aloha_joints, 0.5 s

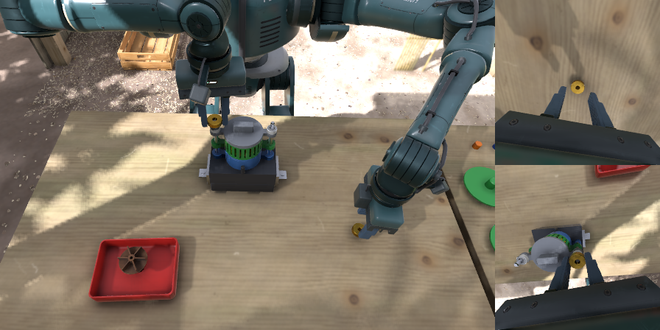R joints 114 24 -89 102 -67 96 -109, 392 -49 190, 1 0 -100, 14 -99 0, 28. L joints 112 38 -123 81 111 -76 116, 536 254 52, -1 0 -100, 99 -15 -1, 42. Torso joints 268. Base. Camera 822 7 640, -58 1 -81, -1 100 2
[1.961, 0.666, -2.145, 1.415, 1.944, -1.322, 2.029, 0.39, 1.987, 0.420, -1.556, 1.780, -1.169, 1.671, -1.898, 0.25, 0.268, 0.000, 0.000, 0.000]

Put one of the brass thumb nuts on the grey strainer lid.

[1.961, 0.666, -2.145, 1.415, 1.944, -1.322, 2.028, 0.39, 2.111, 0.412, -1.706, 1.778, -1.076, 1.560, -0.747, 0.17, 0.268, 0.000, 0.000, 0.000]
